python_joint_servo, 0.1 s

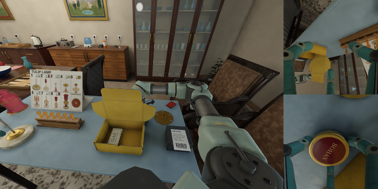R joints 79 56 -88 97 -128 101 52, 497 -345 22, 0 0 -100, -74 67 0, 78, tips 0 -51 147, 39 22 146, -39 21 146. L joints 88 47 -77 64 -91 102 19, 599 262 190, 4 -64 -77, 84 43 -32, 85, tips 0 51 147, 43 -25 147, -43 -25 146. Torso joints 267. Base. Head -37 34. Camera 97 -54 565, 66 -50 -57, -60 -80 0
right.servo_j([1.379, 0.980, -1.530, 1.690, -2.240, 1.764, 0.907])
right.gripper.move(0.078)
right.move_thumb(0.000, -0.051, 0.147)
right.move_index(0.039, 0.022, 0.146)
right.move_middle(-0.039, 0.021, 0.146)
left.servo_j([1.532, 0.816, -1.350, 1.112, -1.581, 1.776, 0.335])
left.gripper.move(0.085)
left.move_thumb(0.000, 0.051, 0.147)
left.move_index(0.043, -0.025, 0.147)
left.move_middle(-0.043, -0.025, 0.146)
torso.move(0.267)
base.move(0.000, 0.000, 0.000)
head.move(-0.647, 0.601)

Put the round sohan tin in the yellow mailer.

right.servo_j([1.491, 0.993, -1.532, 1.717, -2.220, 1.878, 0.862])
right.gripper.move(0.063)
right.move_thumb(0.000, -0.041, 0.146)
right.move_index(0.020, 0.014, 0.142)
right.move_middle(-0.021, 0.013, 0.142)
left.servo_j([1.532, 0.817, -1.349, 1.114, -1.581, 1.776, 0.336])
left.move_index(0.043, -0.025, 0.146)
